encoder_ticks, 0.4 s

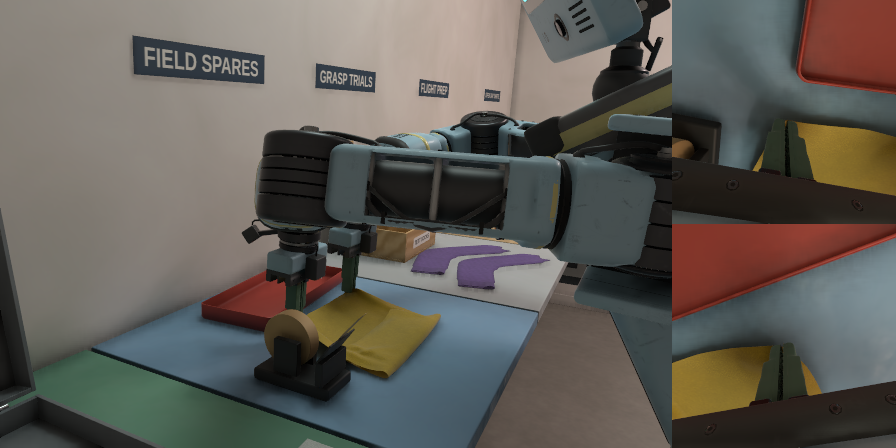R joints 126 20 -109 85 -85 73 -117, 565 -91 848, 5 0 -100, 0 -100 0, 2. L joints 122 23 -104 86 92 -76 63, 563 101 845, 4 0 -100, 1 -100 0, 2. Torso joints 377. Base. Camera 77 844 1199, 48 -85 -21, -87 -49 4
3483,2277,806,3015,1086,2876,722,2,3441,2305,863,3021,3095,1180,2764,2,377,0,0,2048

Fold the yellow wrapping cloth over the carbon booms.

3485,2277,808,3016,1090,2881,721,0,3444,2306,865,3025,3101,1174,2766,0,377,0,0,2048
